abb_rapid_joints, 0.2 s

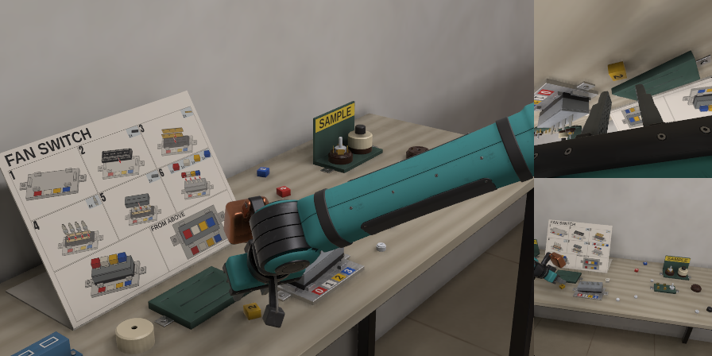R joints -23 -21 136 -48 51 86, 503 45 49, 54 -40 -74, 59 81 0, 36. Camera -122 951 715, 50 -77 -39, -84 -54 -3
MoveAbsJ [-22.6,-20.5,136.2,-47.9,50.6,86.0], vmax, fine, tool0;
g_MoveTo 35.5;

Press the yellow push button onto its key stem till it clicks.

MoveAbsJ [-22.1,-20.0,137.5,-48.9,48.8,86.9], vmax, fine, tool0;
